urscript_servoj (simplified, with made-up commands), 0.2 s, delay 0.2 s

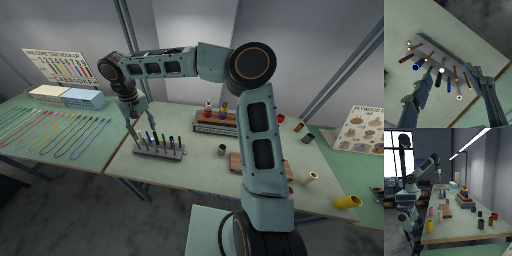R joints -9 49 78 88 -49 83 40, 331 426 1120, 1 0 -100, -77 64 -1, 68. Torso joints 418. Base. Head 10 48. Camera -2 149 1553, 66 12 -74, 17 -98 0
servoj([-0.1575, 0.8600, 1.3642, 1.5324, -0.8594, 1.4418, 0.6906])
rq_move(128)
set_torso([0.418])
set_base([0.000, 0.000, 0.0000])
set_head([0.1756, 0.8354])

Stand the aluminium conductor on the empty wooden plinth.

servoj([-0.1487, 0.9242, 1.3312, 1.5357, -0.9152, 1.4043, 0.6807])
rq_move(194)
set_head([0.1783, 0.8343])
